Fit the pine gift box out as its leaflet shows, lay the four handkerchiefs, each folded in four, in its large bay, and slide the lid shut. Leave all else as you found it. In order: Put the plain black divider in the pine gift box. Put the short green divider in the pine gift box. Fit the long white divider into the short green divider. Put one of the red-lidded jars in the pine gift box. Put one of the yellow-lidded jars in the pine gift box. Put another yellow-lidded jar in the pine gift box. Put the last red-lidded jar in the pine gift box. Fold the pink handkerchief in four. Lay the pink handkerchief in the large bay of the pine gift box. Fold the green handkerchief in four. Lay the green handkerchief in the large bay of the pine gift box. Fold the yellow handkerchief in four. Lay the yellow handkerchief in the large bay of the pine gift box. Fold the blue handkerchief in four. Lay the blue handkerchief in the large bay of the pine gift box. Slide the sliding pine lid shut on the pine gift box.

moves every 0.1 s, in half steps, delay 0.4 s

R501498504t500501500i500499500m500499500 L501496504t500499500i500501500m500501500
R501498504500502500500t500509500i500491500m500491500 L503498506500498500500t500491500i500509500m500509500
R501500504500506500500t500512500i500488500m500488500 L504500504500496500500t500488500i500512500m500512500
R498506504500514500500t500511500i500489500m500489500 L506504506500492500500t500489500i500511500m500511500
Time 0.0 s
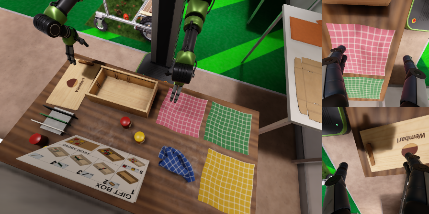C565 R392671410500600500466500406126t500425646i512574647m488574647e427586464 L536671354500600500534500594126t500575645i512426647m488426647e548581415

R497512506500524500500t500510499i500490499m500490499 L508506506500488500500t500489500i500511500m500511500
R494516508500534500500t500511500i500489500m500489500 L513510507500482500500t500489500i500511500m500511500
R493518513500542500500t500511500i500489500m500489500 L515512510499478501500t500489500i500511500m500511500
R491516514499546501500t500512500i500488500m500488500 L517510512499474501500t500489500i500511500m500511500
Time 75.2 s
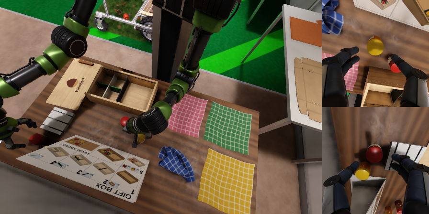C565 R360675287500600500508500600074t500454646i512545647m488545647e414617374 L487675291500600500401500513074t500546645i512455646m488455646e543652359

R500532500t500515498i500487499m500487499 L501534499t500502500i500499500m500499500
R500538500t500500499i500499500m500499500 L501538499t500502500
R500538500t500496500i500503500 L501538499
R501536501500500503500m500506500 L503536500
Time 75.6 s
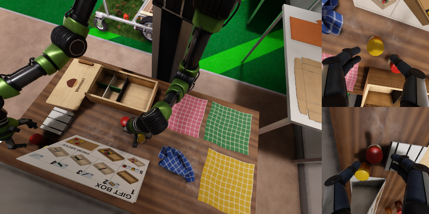C565 R360676287500600500508500600067t500458646i512542647m488542647e414617374 L487676291500600500401500514064t500540645i512460647m488460647e543652359

R503530503 L503530500
R503524503i500501500 L501524501
R503516503 L501518501
R501510501 L501512501
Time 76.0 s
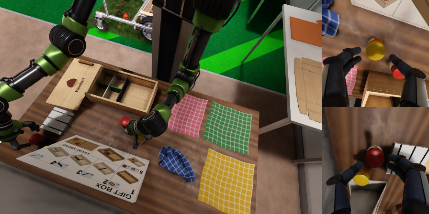C565 R360682287500600500508500600059t500462645i512538647m488538647e413616373 L487682291500600500401500513065t500541645i512460647m488460647e544653361

hold
hold
hold
hold
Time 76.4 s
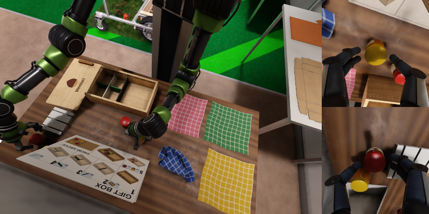C565 R360687287499600500508500600066t500458646i512541647m488541646e413615373 L487687291500600500401500513065t500542645i512459646m488459646e544653362

hold
hold
R503498503
R504498504
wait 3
Rt500504500i500496500m500496500 Lt500496500i500504500m500504500
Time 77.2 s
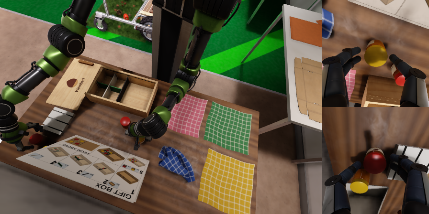C565 R360688287499600500508500600066t500458646i512541647m488541646e413615372 L487688291500600500401500513065t500542645i512459646m488459646e544653362

Rt500505500i500495500m500495500 Lt500495500i500505500m500505500
Rt500505500i500495500m500495500 Lt500495500i500505500m500505500
Rt500505500i500495500m500495500 Lt500495500i500505500m500505500
Rt500505500i500495500m500495500 Lt500495500i500505500m500505500
Rt500505500i500495500m500495500 Lt500495500i500505500m500505500
